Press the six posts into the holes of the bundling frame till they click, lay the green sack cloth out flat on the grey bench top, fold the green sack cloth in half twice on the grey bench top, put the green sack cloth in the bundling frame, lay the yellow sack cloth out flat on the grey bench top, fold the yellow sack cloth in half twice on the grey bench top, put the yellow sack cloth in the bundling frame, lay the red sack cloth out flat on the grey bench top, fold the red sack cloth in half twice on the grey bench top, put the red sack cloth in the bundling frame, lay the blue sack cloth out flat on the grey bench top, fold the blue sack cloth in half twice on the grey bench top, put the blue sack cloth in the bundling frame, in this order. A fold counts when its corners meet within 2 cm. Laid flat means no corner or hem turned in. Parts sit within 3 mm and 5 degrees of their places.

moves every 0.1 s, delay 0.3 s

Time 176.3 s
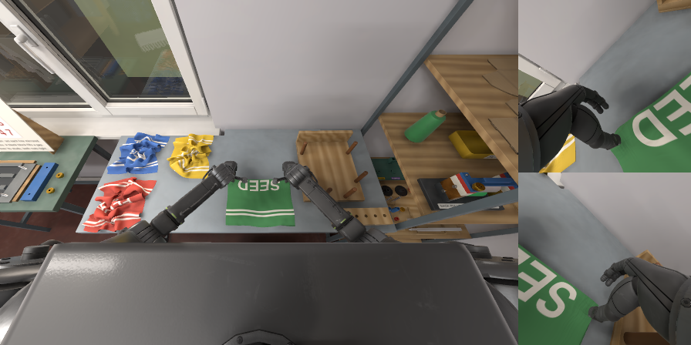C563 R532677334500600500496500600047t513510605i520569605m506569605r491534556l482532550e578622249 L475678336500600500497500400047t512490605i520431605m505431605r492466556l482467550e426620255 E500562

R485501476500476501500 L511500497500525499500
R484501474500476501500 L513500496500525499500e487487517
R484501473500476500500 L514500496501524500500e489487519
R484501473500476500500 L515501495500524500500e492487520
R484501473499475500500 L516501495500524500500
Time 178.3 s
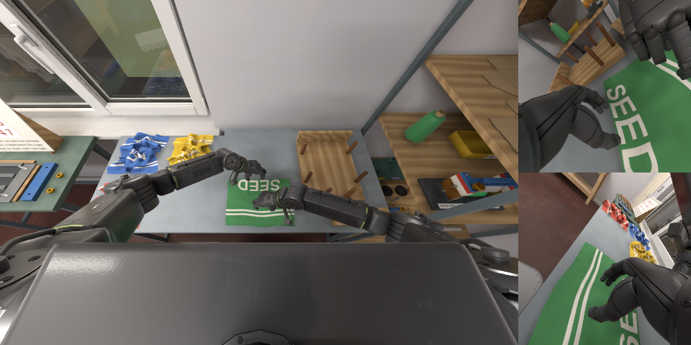C563 R507678294500600501401500516046t513510605i520568605m506569605r491534556l482532550e594610262 L499678330501600501401501485047t512490605i519431605m505431605r492467556l482467550e427604283 E500562

R493534489 L509532497
R496530494 L505529497
R498519497 L502518498
L500509498
hold
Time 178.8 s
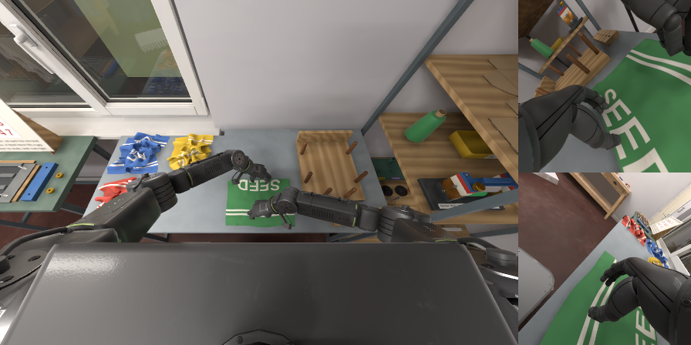C563 R503687288500600500400500500046t513510605i520568605m506569605r491534556l482532550e588613264 L504687329501600500400501500047t512490605i519431605m505431605r492467556l482467550e438608283 E500562

Rt500501500 L499502499i500501500
Ri501501500 Lt501494499i500503500m500502500r500500499l500500499
Rt501502500i501501501 L499502499500501500500t501490499i500505500m500504500r500500497l500500498
Li500505500m500505500l501500498
Lt500494500l501500498
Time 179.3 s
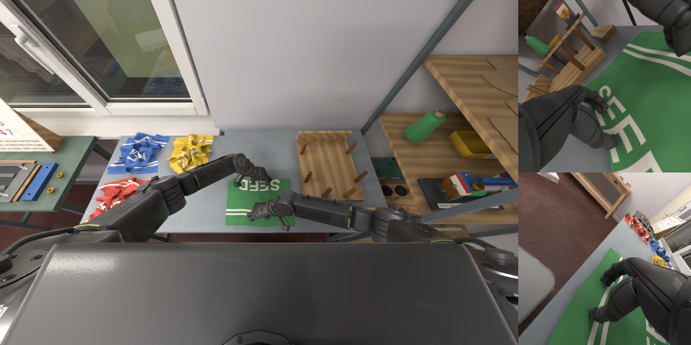C563 R503690288500600501400500500047t512509604i520568605m505568605r491534556l482532550e587614264 L504690329500600501400500500047t512491605i519432605m505431605r492467556l482467550e440608283 E500562

Rt501502500i500502500m499501500 Li500503500r500500498l501500498
Lt500499500i500503500
Rt501503500 Lm500501500r500499499l500499499
Rt500506500i500496500m500495500 Lt500495500i500504500m500503500
Ri500495500 Lt501489498i500507499m500506499r500499499
Lt501483496i499510498m500508498r500499498l500499499
Rt500505500i500495500m500495500 Lt502483496i499509498m500508498l500500498
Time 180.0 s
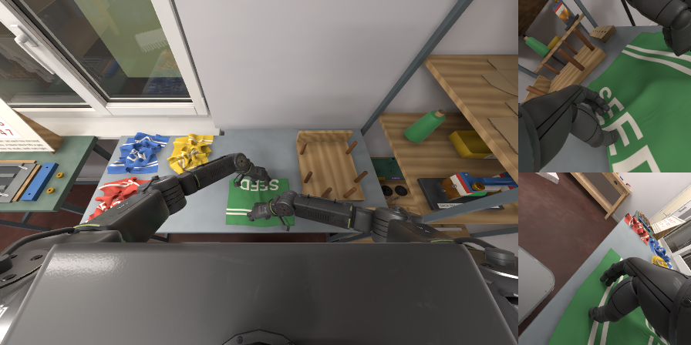C563 R503690288499600501400499500046t512510604i520568605m505569605r491534556l482532550e587613264 L504690329500600501400500501035t513484604i520436605m505436605r492466552l483467546e440608283 E500562

Ri500495500m500495500 L499501500i500507499m500506499r500500498l500500498
Rt500504500i500495500m500495500 L499500500t501493499i500506500m500505500r500500498l500500498
Rt500505500i500494500m500495500 Lt500494499i500506500m500505500
Ri500494500m500495500 Lt500493498i500506499m500506499r499499498l500499499
Rt501505500i500494500m500495500 Lt500492498i499506499m500507498
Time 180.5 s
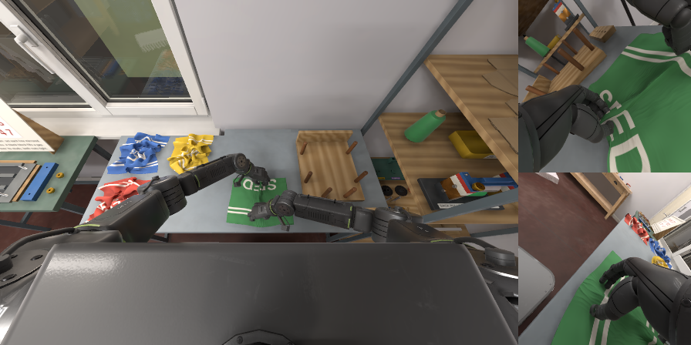C563 R503690288499600501400499500036t512514605i520563606m505561605r491534556l482532550e587614264 L504690329501600501400501501010t514468601i519446603m505445603r492465550l482466545e441608283 E500562

Rt501505500i500494500m500495500
Rt501506500i500494500m500495500 Lt500492497i499506499m500506498r500499499
Rt500506500i500493500m500495500 Lt500491497m500507498
Rt500506500i500493500m500495500 Li500506498
Rt500506500i500493500m500495500 Lt500491497
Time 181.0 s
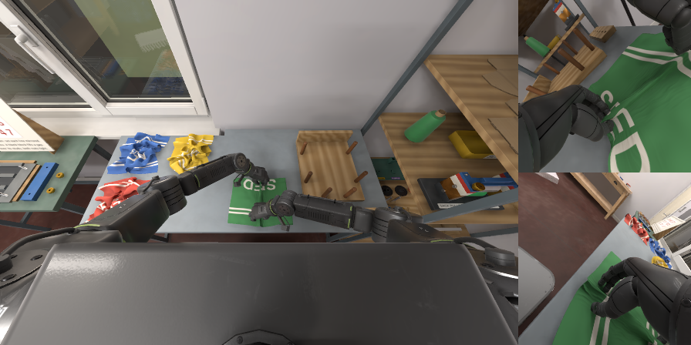C563 R503690288499600501400499500024t512518605i520556606m505553605r491534556l482532550e587614264 L504690329501600501400501501005t514467602i519450604m505448604r491465547l482465543e441608283 E500562

Rt500506500i500492499m500495500 Lt500490497i499506498m499507497
Rt500507500i500492499m500495500
Rt500507500i500492499m500494500
Rt500505499i499493498m500494499 Li500507498m500508497
Rt500503499i499493498m500493499
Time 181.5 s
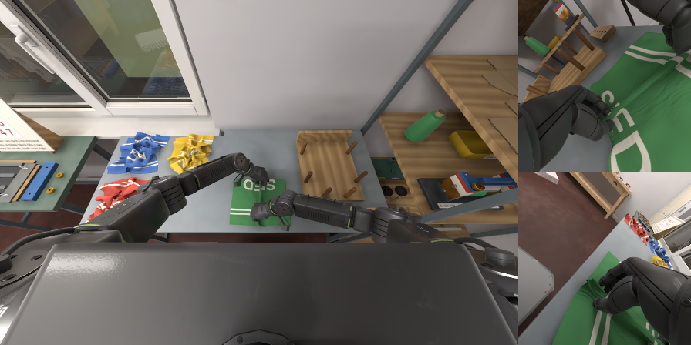C563 R503690288499600501400499500011t512524605i520549606m505547606r491534556l482532550e587614264 L504690330501600501400501501004t514466602i519451604m505449604r491464547l482465543e441608283 E500562

Rt501512497i498495498m500495497 Lt500490496
Rt502519495i497493498m499493496r500500498l500501498 Lt500489496
Rt502526491i496490496m499491494l501500498 Li498507498
R502503499r500500497l501500498 L500501499
R502503500l501500498 L501501499
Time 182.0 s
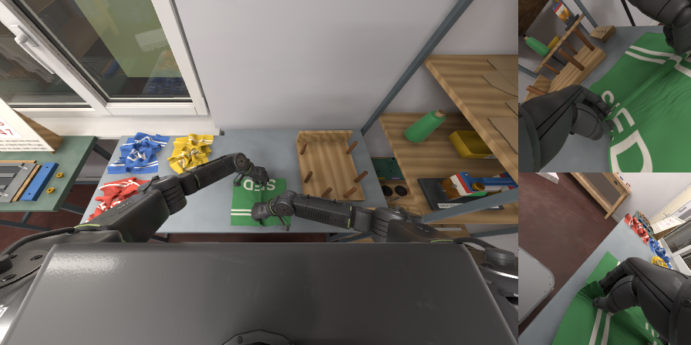C563 R503690288500600501400500500005t512525606i520543606m505543606r491534555l482533550e587614264 L504690330501600501400501501003t514466602i520452604m505450605r491464547l482465543e441608283 E500562

R503503500r500500498 L502501499m500508497
R504503499r500500498l500500498 L503501499
R505503499r500500498l500500498 L503502499
R505503499r500500498 L503502499t501488495i499507497
R505503499r500500498l500501498 L503501499m499508496
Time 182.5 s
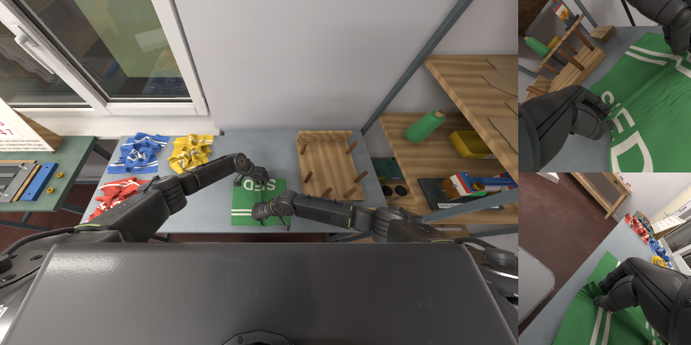C563 R504690288500600501400500500004t512527605i519543606m506544606r491534552l483533547e588613264 L505690329501600501400500501003t514467603i519452605m505450605r491464547l482465543e441608283 E500562

R506503499r500501498 L504501499
R506503499r500501498 L504501499
R506503499l500501499 L504501500
R505503499r500501499 L504501499
R505503499r500501499l500501499 L504501499
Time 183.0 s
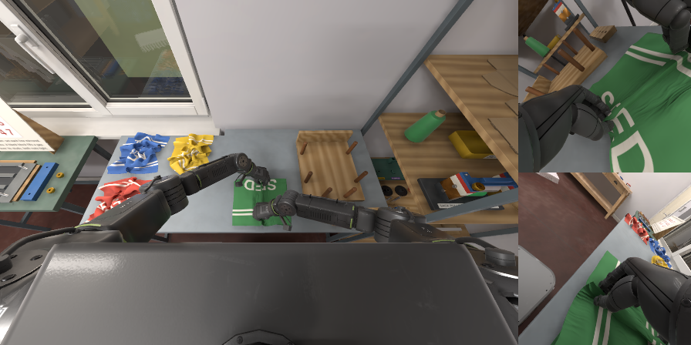C563 R505690288499600501400499500004t512527605i519543606m506544606r492534549l482534544e589613264 L506690329500600501400500501003t514467602i519452604m505451605r491464547l482465543e442608283 E500562

R505503499 L504501499
R506503499r500501499 L504501499
R506503499 L504501499
R506503499 L504501499
R505503499
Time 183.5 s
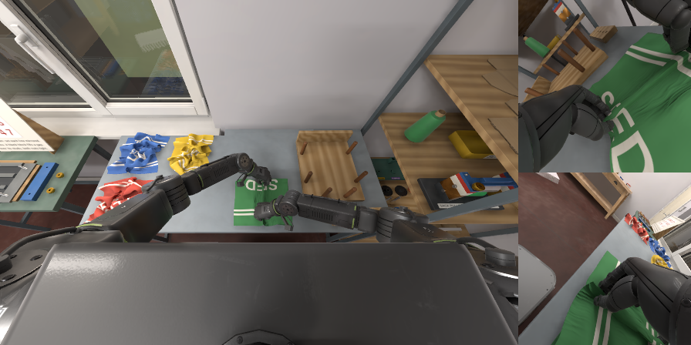C563 R506690288499600501400499500004t512527605i519543606m506544606r492536547l482535543e590612264 L507690329501600501400501501003t514467602i519452604m505451605r491464547l482465543e444608284 E500562

hold
L501501499
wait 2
R502491499 L500490500500499500500
R501478499499500499500e509492504 L499477500
R496463499e511490506 L494463500499499500500
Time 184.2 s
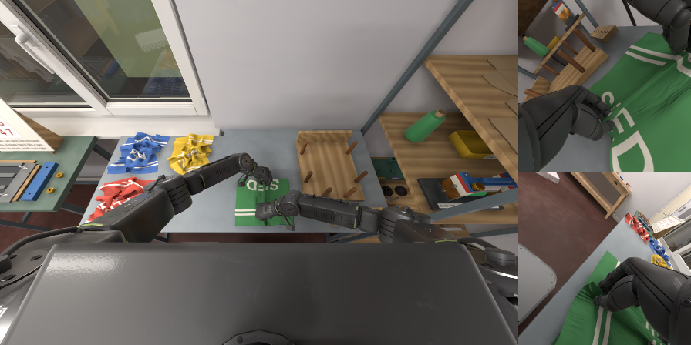C563 R507690288499600501400499500004t512527605i519543606m506544606r492536547l482535543e591612263 L508690329500600501400500501003t514467602i519452604m505451605r491464547l482465543e445608284 E500562

R489454499 L486455498499499501500e460482509
R476455499500500503500 L475455498499499504500t500488496
R466460498500500507500 L464459497499499508500
R457466499499500510500 L457465498499499510500
R453470498499500511500 L452470498499500511500
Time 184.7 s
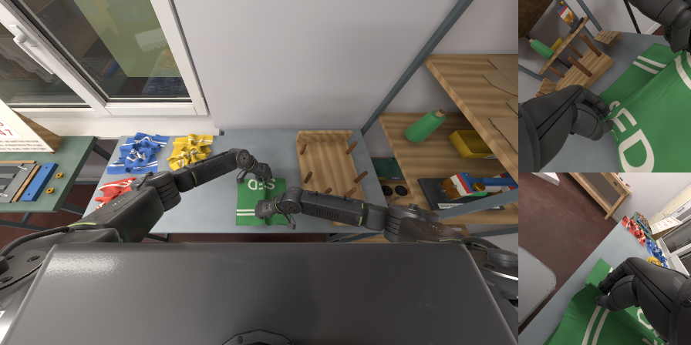C563 R506680288500600500400500500002t512528605i519542605m506542605r492536547l482535543e593609264 L507680329500600500400500500002t514466602i519452604m505451605r491464547l482465543e435605285 E500562

R452472498500500511500 L451472498500500511500
R451473498500500511500 L450472498500500511500
R451474498500500513500 L450473497499500513500i499508498
R450476498500500515500 L450475497499500515500
R450479497500500517500 L449478497499500517500e477475500
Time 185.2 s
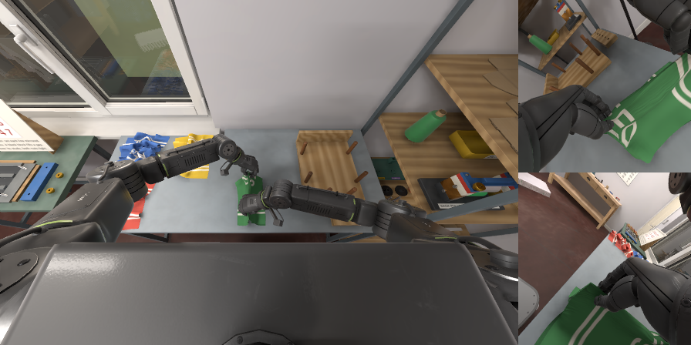C563 R489665288488599499401488500002t512528605i519542605m506542605r492536547l482535543e587612267 L490665329487599500401487499002t514466603i519452605m505451605r491464547l482465543e418596286 E500562

R450482497500501519500 L449481498500500519500t501488495m500508497
R452485497501501521500 L451485498499500521500t501487495i499508497
R456489497501500522500 L455488497499500522500
R463492498501500520500 L462491497499500520500i499509497e494483505
R472495499500501516500 L470493498500500517500m499508496e497482508
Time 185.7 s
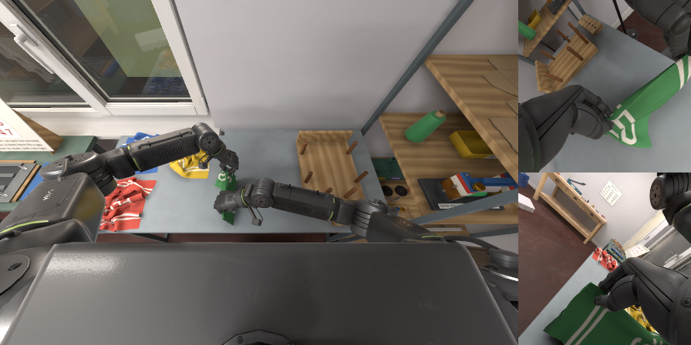C563 R468656287467595499405467500002t512528605i519542606m506542605r492536547l482535543e575616269 L468656328467594500406467499002t514466603i519452605m505452605r491464547l482465543e406586285 E500562

R483497499500501510500 L481496499500500511500e499486507
R493499499
hold
hold
hold
